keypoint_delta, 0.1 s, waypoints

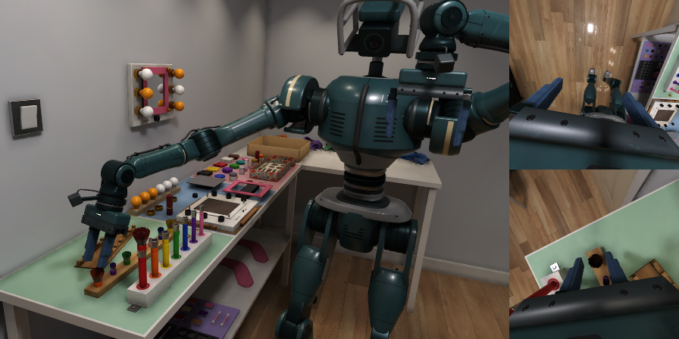R -352 469 801, -19 93 -33, -85 1 53, 41. L 329 118 716, 0 100 0, -88 0 48, 110. Base. Camera 556, 1 27 96, 100 -5 0

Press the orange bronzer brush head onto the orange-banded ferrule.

R499499499502501501502501501 L500500500 B501500500
